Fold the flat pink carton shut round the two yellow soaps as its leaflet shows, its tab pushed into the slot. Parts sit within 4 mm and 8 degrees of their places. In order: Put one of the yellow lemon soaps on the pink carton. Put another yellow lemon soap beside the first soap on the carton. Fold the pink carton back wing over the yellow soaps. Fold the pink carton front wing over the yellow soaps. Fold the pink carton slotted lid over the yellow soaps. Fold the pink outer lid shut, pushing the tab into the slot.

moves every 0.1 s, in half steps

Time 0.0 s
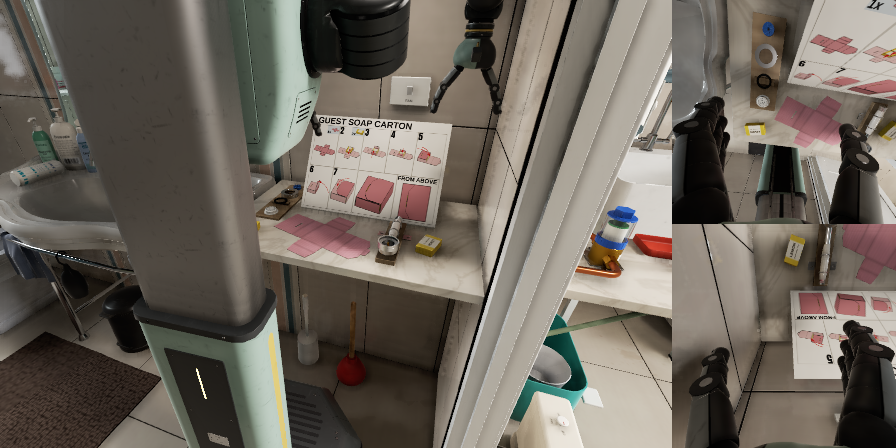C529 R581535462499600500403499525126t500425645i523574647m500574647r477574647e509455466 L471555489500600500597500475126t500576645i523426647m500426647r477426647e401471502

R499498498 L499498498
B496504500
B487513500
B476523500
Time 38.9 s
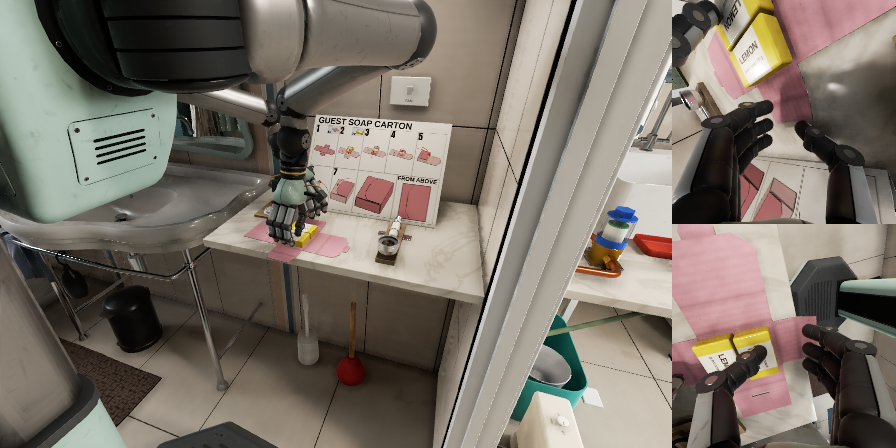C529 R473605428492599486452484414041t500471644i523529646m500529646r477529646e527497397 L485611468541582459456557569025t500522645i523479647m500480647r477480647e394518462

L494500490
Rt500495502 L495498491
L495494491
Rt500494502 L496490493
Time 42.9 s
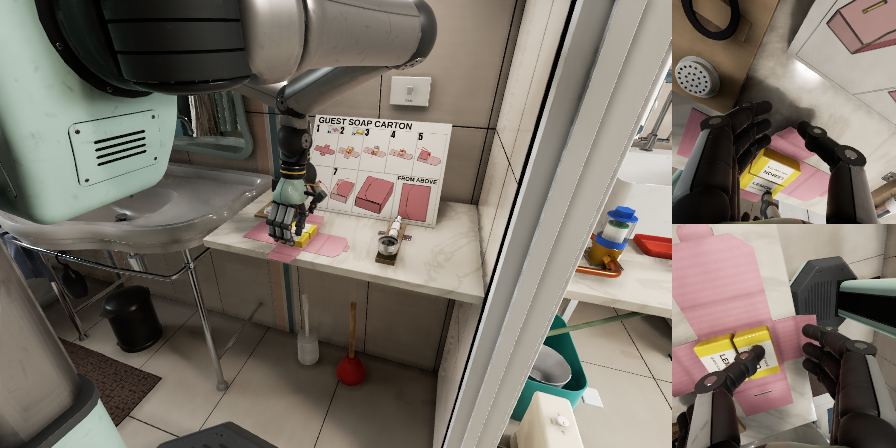C529 R473605428492599486453484414043t500468645i523529646m500529646r477529646e527497397 L476609471500600501599500511029t500524645i523478647m500478647r477478647e412503455

Le497526500
Rt500498500 L495504504503516503500i500499500
Rt500499500 L498510507508540509500
L501508504508538509500e526512475
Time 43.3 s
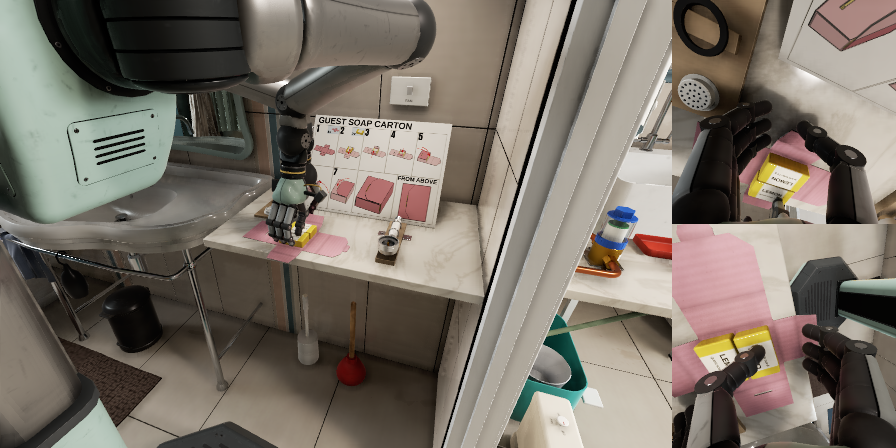C529 R473605428492599486452484414043t500469645i523529646m500529646r477529646e527497397 L476610472497600504600503495029t500524645i523478647m500478647r477478647e414506453

Le508522488
hold
L496500501500500500500m500499500r500499500e500516494
L497502500e500516494
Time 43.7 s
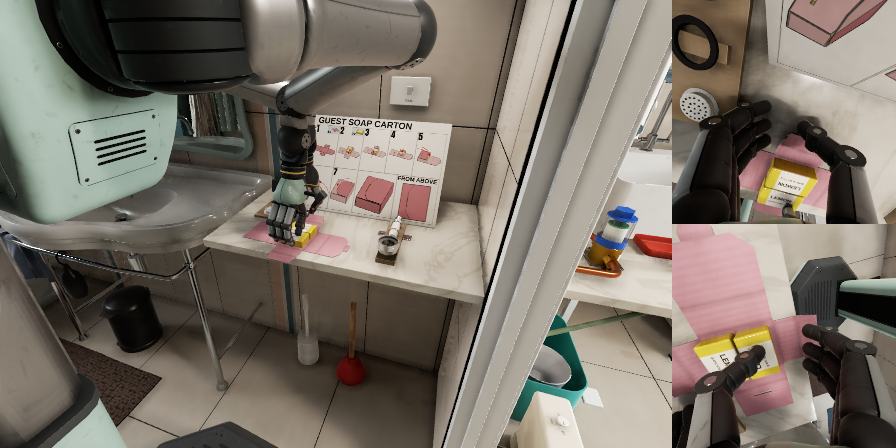C529 R473605428492599486453484414043t500469645i523529646m500529646r477529646e527497397 L476611472495600506599505488029t500524645i523477647m500478647r477478647e415509452

Rt500499501 L496504495e499510496
L494500490e496500501
L492500488e498496501
hold
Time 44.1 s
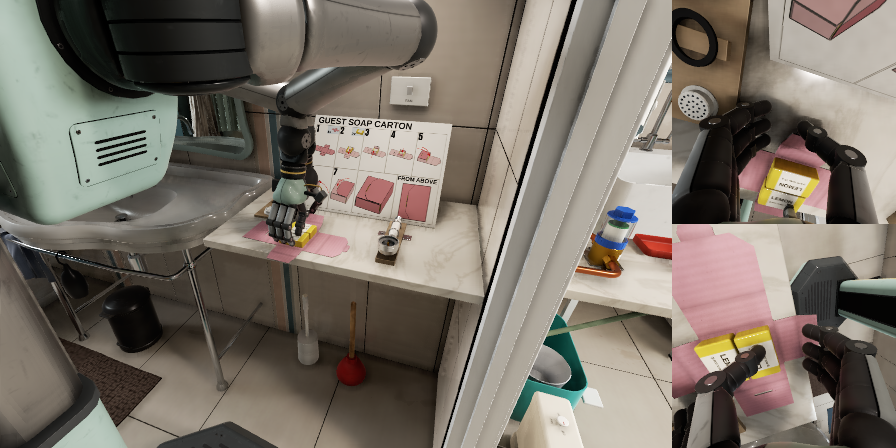C529 R473605428492599486453484414042t500469645i523529646m500529646r477529646e527497397 L476612471495600506599505488030t500525645i523477647m500477647r477477647e414510453

hold
hold
R499504496500498506500 L495494494
R500504494502496509500 L492490494
